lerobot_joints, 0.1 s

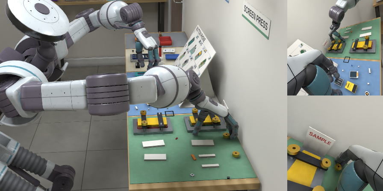R joints -30 142 60 104 67 -61 81, 838 -130 20, 0 0 -100, 99 -12 0, 119, tips 21 -14 152, 33 130 154, 9 130 154. L joints 134 77 -75 131 97 -70 16, 570 240 162, -1 0 -100, -74 67 1, 30, tips 22 -33 153, 34 -83 155, 9 -83 154. Torso joints 274. Camera 593 -1417 838, -2 89 -45, 100 1 -2
{"right_j1.pos": -30.0, "right_j2.pos": 142.4, "right_j3.pos": 60.1, "right_j4.pos": 103.7, "right_j5.pos": 66.5, "right_j6.pos": -61.1, "right_j7.pos": 81.5, "right_grip.pos": 100, "right_thumb_x.pos": 21.1, "right_thumb_y.pos": -14.1, "right_thumb_z.pos": 151.7, "right_index_x.pos": 33.4, "right_index_y.pos": 129.9, "right_index_z.pos": 153.6, "right_middle_x.pos": 8.9, "right_middle_y.pos": 130.3, "right_middle_z.pos": 154.2, "left_j1.pos": 134.4, "left_j2.pos": 76.7, "left_j3.pos": -75.4, "left_j4.pos": 131.2, "left_j5.pos": 97.4, "left_j6.pos": -70.1, "left_j7.pos": 15.5, "left_grip.pos": 25, "left_thumb_x.pos": 21.8, "left_thumb_y.pos": -32.9, "left_thumb_z.pos": 153.1, "left_index_x.pos": 34.0, "left_index_y.pos": -83.4, "left_index_z.pos": 154.9, "left_middle_x.pos": 8.9, "left_middle_y.pos": -83.2, "left_middle_z.pos": 154.3, "t1.pos": 274.4}

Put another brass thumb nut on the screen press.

{"right_j1.pos": -30.0, "right_j2.pos": 142.4, "right_j3.pos": 60.1, "right_j4.pos": 103.7, "right_j5.pos": 66.7, "right_j6.pos": -61.1, "right_j7.pos": 81.3, "right_grip.pos": 100, "right_thumb_x.pos": 21.2, "right_thumb_y.pos": -10.7, "right_thumb_z.pos": 152.8, "right_index_x.pos": 33.4, "right_index_y.pos": 128.0, "right_index_z.pos": 154.2, "right_middle_x.pos": 9.0, "right_middle_y.pos": 129.3, "right_middle_z.pos": 154.7, "left_j1.pos": 134.4, "left_j2.pos": 76.7, "left_j3.pos": -75.4, "left_j4.pos": 131.2, "left_j5.pos": 97.4, "left_j6.pos": -70.1, "left_j7.pos": 15.5, "left_grip.pos": 25, "left_thumb_x.pos": 21.7, "left_thumb_y.pos": -33.0, "left_thumb_z.pos": 153.1, "left_index_x.pos": 33.9, "left_index_y.pos": -84.0, "left_index_z.pos": 154.4, "left_middle_x.pos": 8.8, "left_middle_y.pos": -83.4, "left_middle_z.pos": 154.6, "t1.pos": 274.4}
